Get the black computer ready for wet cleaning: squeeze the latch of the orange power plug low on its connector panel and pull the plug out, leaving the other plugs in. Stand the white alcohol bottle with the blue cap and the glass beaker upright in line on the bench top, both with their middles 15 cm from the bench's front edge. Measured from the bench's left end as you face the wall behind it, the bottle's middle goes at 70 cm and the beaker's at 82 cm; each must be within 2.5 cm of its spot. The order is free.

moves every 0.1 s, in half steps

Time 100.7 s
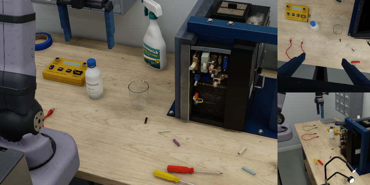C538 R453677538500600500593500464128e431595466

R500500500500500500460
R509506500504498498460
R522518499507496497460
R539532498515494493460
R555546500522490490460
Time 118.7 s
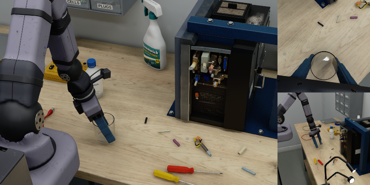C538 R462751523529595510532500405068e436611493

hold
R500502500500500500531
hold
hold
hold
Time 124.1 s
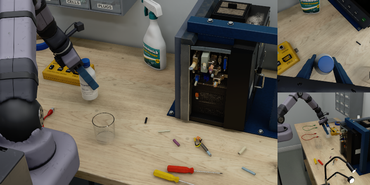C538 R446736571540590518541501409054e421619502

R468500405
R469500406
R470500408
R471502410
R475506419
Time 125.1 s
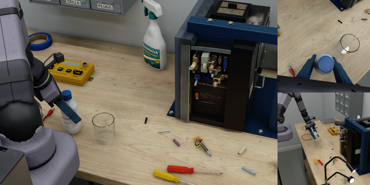C538 R435742534540590518541500409054e414608490

R499516498
hold
hold
hold
R500502500500500500531
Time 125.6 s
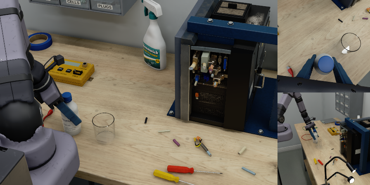C538 R435743534540590518541500409054e414610491

hold
hold
hold
R497492499
R490478498
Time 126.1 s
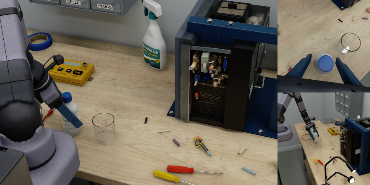C538 R434742534540590518541500409085e413609491

R482458493
R475438489
R469424485
R466414482
R465414485
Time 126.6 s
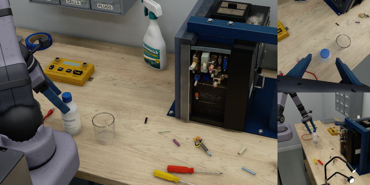C538 R427725531540590518541501409085e414599476

R467422486
R474438490
R482456493
R489472496
hold
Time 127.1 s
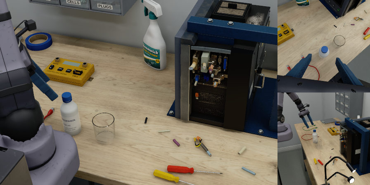C538 R421710528540590518541500409085e416595464

hold
hold
hold
hold
hold
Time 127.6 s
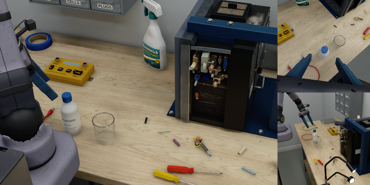C538 R421710528540590518541500409085e416595464

hold
hold
hold
hold
hold
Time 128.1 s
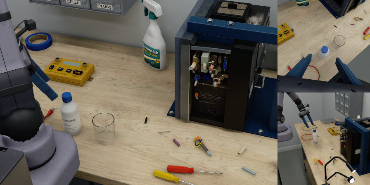C538 R421710528540590518541500409085e416595464

done
